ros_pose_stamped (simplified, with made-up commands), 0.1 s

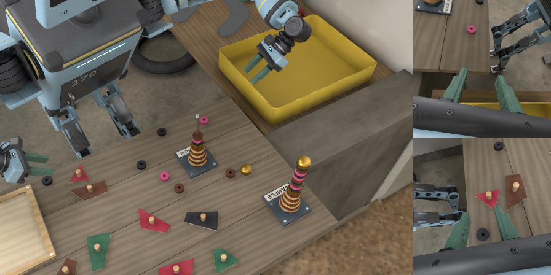R 300 -303 90, 13 70 -71, 99 -17 1, 41. L 443 389 116, -27 -65 -71, -93 37 1, 48. Base. Camera 1081 -412 1033, -46 43 -78, 67 74 1
right_pose: {position: {x: 0.2999, y: -0.3033, z: 0.0904}, orientation: {x: -0.706, y: -0.596, z: -0.295, w: 0.244}}
right_gripper: {position: 0.0414}
left_pose: {position: {x: 0.4430, y: 0.3893, z: 0.1161}, orientation: {x: 0.523, y: -0.764, z: 0.208, w: 0.317}}
left_gripper: {position: 0.0476}
base: {forward: 0.0000, left: 0.0000, turn_left: 0.000}

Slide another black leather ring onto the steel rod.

right_pose: {position: {x: 0.2831, y: -0.3302, z: 0.0735}, orientation: {x: -0.707, y: -0.597, z: -0.291, w: 0.243}}
left_pose: {position: {x: 0.4429, y: 0.3896, z: 0.1160}, orientation: {x: 0.523, y: -0.764, z: 0.207, w: 0.317}}
